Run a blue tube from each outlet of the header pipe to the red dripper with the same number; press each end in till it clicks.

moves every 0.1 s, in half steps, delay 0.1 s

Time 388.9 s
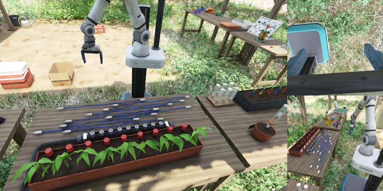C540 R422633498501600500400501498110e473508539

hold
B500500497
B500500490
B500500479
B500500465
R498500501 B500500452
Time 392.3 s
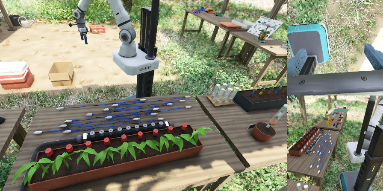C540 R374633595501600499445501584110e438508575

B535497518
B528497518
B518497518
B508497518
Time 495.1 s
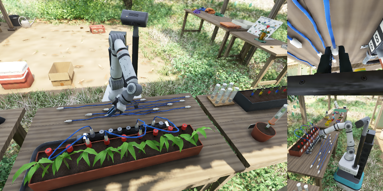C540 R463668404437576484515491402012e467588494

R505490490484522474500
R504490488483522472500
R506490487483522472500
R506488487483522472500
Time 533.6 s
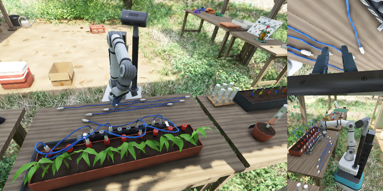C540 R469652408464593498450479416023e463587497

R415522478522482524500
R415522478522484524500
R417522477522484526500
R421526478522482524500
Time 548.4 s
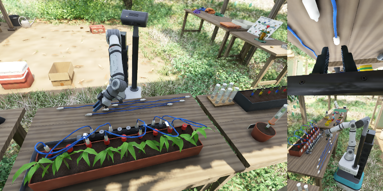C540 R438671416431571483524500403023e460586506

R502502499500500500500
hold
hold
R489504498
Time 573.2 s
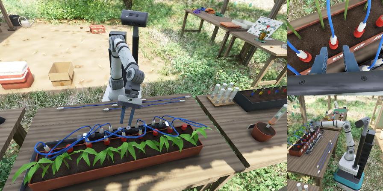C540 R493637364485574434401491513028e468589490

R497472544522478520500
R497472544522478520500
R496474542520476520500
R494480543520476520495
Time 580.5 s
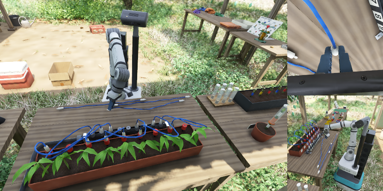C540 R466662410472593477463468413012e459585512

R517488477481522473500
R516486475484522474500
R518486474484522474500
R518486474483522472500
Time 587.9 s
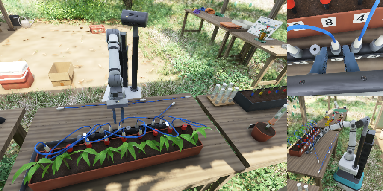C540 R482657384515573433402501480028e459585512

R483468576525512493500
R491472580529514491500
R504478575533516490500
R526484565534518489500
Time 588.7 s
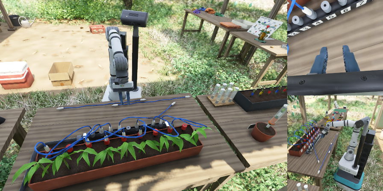C540 R491649410514593465402517507028e456585522

R590496535534516488500
R590498535534518488500
R588498536536518489495
R588500536536516489500
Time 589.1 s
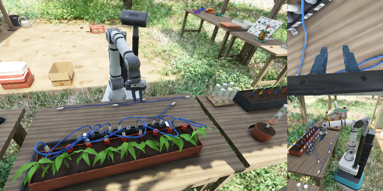C540 R512648419519598490406521527028e461586510

R590506535534516488500
R590514535534518488500
R587520534534518488500
R585524535534518488500
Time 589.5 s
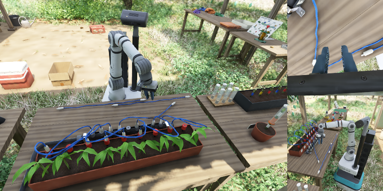C540 R530651427527596511412519544023e467587501

R585526535534516488500
R586526532534516488500
R586526532534518488500
R583526533534518489500
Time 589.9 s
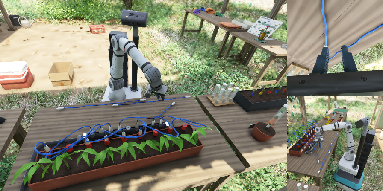C540 R546656433535589528419514557023e472589494

R580528532534516489500
R569534526530516489500
R554540520526514490500
R533546513521512492500
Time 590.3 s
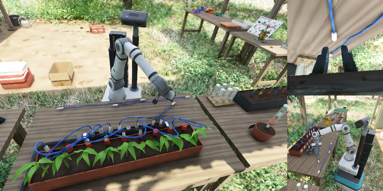C540 R562662440546578542427505569023e480592487

R517546506517510494500
R505536502511506494500
R503524501506502498500
R500512500502502499500
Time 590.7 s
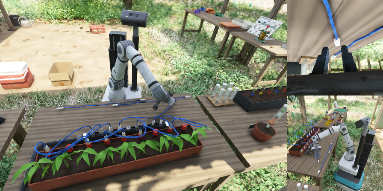C540 R566671441551571548432500573023e483594482

R500504500
hold
hold
R508504510500498500500
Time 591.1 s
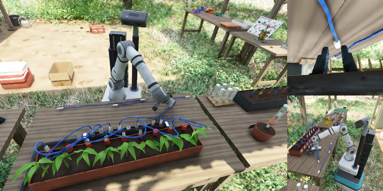C540 R566672441552571548432500574023e483594482

R516510520500496500500
R522516526500496500500
R523520528500496500500
R519522523500496500500
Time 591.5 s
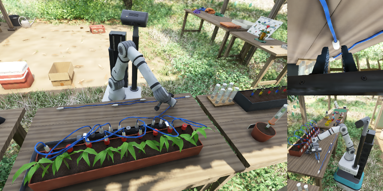C540 R569675445551571549431500572023e485595483

R511520513
R505516507
R503512503
hold
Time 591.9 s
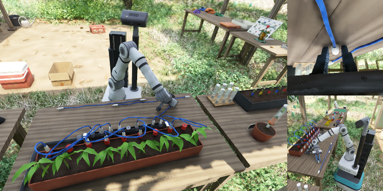C540 R572679448550571550430500571023e487596482

R500502500
R500502500500500500477
hold
hold
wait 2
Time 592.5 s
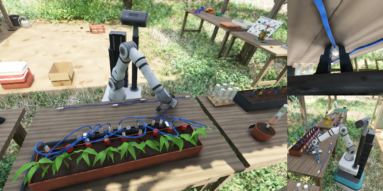C540 R572679448550571550429500571013e487596482

hold
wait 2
R502494499
R500484500
R494468496498500501500
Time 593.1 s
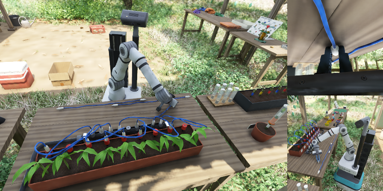C540 R572678448550571550429500571012e487596482

R488454490494498502500
R479440482491496505500
R468430476488496507500
R455426465482494509500
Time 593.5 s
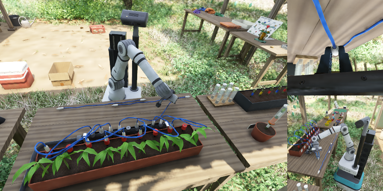C540 R568667445547574547428501570012e484594485

R446424458477494513500
R442424453476492515500
R439424450474492516500
R438424448473492514500
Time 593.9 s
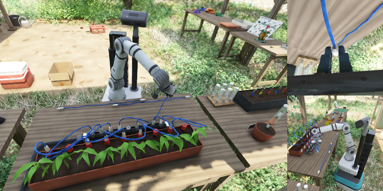C540 R555649434536587534424507564012e478591489

R436424449473492514500
R436426449474492516500
R436424447474492516500
R438424446472490517500
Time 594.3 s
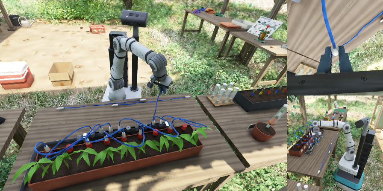C540 R543634425526594520420510559012e476590490

R439426446472490517500
R442430440473492514500
R445434431473492514500
R449442421471492515500
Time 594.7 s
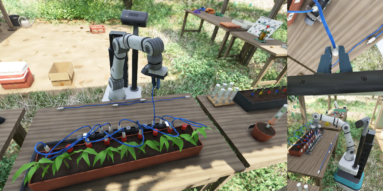C540 R528616410513599499414512550012e476592485

R454450415470492517500
R456460410470490517500
R459470406470490517500
R460476408470492517500
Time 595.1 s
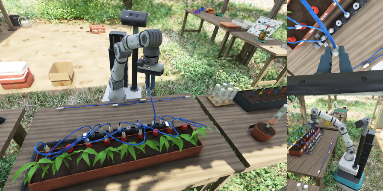C540 R518607390502598478409511541012e479596475

R462482414470492517500
R475490422472490517500
R493498430471490515500
R516512441471492515500
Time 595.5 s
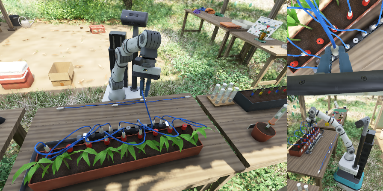C540 R513605373493591458406508533012e481600469

R533526456471492515500
R549550476473492514500
R556568494475492513500
R555578503478492510500
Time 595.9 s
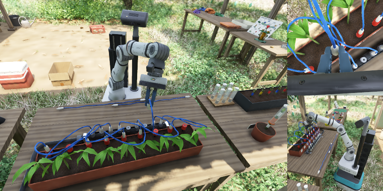C540 R522615367486579441404503526012e482596477

R546582504482492509500
R533578498486494507500
R524570495489496506500
R512558491494498502500
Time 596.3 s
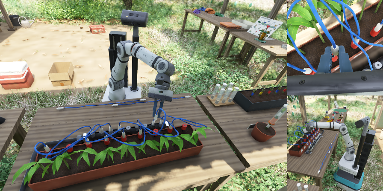C540 R529630367484572432403500522012e483594482

R504546492
R499532492500500500500
R498520494
R499508498
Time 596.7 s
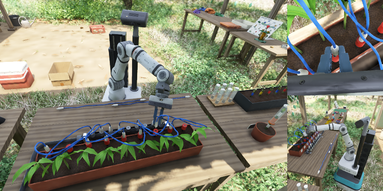C540 R530639365484570431402499522012e483595481

hold
R500500500
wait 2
R502504499
R504510499
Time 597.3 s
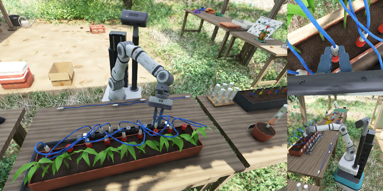C540 R530640365484570431402499522012e484595481

R504516499
R504518499
R502516499
R502514499
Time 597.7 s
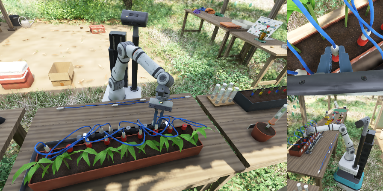C540 R530643364484570431402499522012e484596480

R500510500
R500508500
hold
hold
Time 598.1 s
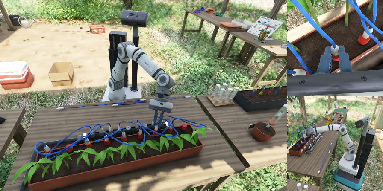C540 R530644364484570430402500522012e484595480

R499516498504500499500
R499526496
R499538496506500500500
R498546494
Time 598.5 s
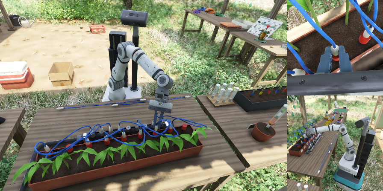C540 R530645364485570430402500522012e484595480

R498548494509500501500
R497544492
hold
R498538494
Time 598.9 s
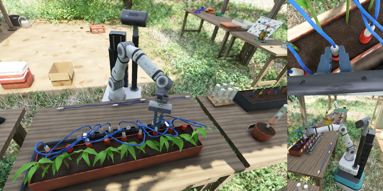C540 R530647364485570430402501521012e484596480

R498530494507502502500
R499518496505502502500
R499508498503502501500
R500498500501500502500
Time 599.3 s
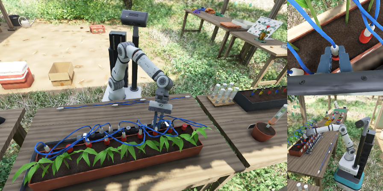C540 R530647364484570430402500522012e484596480

R500496500
R500496500500500500500
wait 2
R500496500500500500516
hold
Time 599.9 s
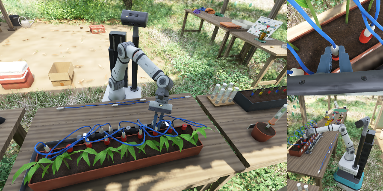C540 R530647364484571431402499522012e484596480

hold
hold
hold
hold
hold
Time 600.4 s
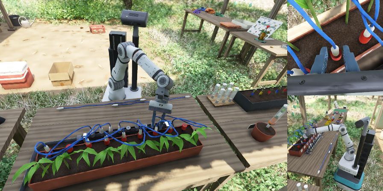C540 R530646364484570431402499522028e484596480

hold
R501492508
R502484516
R504474528501496504500
R505468537505494507500
R502462546510490509500
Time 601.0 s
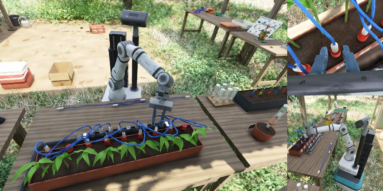C540 R531642369484571431402497520028e483594484

R501462549515484512500
R500462551519480516500
R499466549520478520500
R497468550520476520500
